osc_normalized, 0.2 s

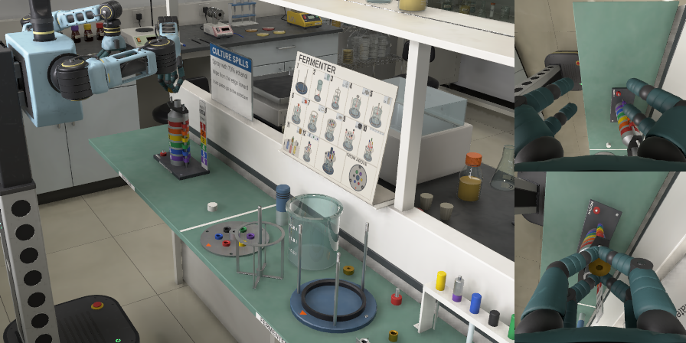R 484 76 282, 0 0 -100, 94 35 0, 0, tips 19 -5 130, 19 3 129, -19 3 129, -19 -3 130. L 363 313 310, 0 0 -100, 100 -1 0, 60, tips 19 38 120, 19 -38 120, -19 -38 120, -19 38 120. Base. Camera -360 -1960 925, 46 79 -41, 86 -51 0

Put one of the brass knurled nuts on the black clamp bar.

[-0.006, 0.013, -0.062, 0.000, 0.000, 0.000, 1.00, 0.000, 0.000, 0.000, 0.000, 0.000, 0.000, 0.000, 0.000, 0.000, 0.000, 0.000, 0.000, 0.000, 0.000, 0.000, 0.000, 0.000, 0.000, -0.07, 0.000, 0.000, 0.000, 0.000, 0.000, 0.000, 0.000, 0.000, 0.000, 0.000, 0.000, 0.000, 0.000, 0.000, 0.000]
